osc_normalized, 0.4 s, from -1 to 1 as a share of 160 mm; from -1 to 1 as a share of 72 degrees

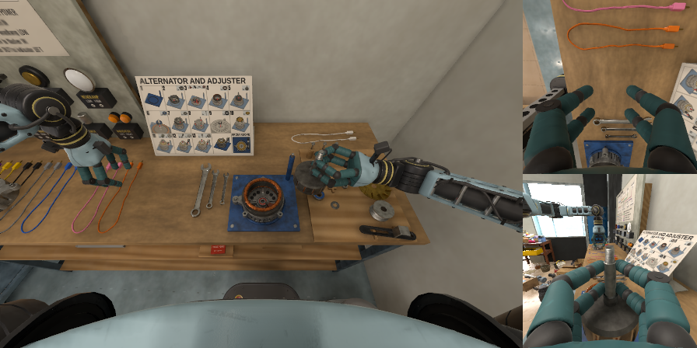R 412 -143 223, 16 99 1, 99 -16 0, 10, tips 18 -13 129, 19 13 130, -19 13 130, -19 -12 130. L 426 415 158, 0 0 -100, 100 1 0, 44, tips 19 30 131, 19 -30 131, -19 -30 131, -19 30 131. Base. Head 0 54. Camera 127 -1 579, 58 0 -82, 0 -100 0

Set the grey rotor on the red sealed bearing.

[0.001, 0.491, -0.006, -0.002, 0.000, 0.006, 1.00, 0.000, 0.000, 0.000, 0.000, 0.000, 0.000, 0.000, 0.000, 0.000, 0.000, 0.000, 0.000, 0.002, 0.003, -0.002, 0.000, 0.000, 0.000, 0.22, 0.000, 0.000, 0.000, 0.000, 0.000, 0.000, 0.000, 0.000, 0.000, 0.000, 0.000, 0.000, 0.000, 0.000, 0.000, 0.000, 0.000]
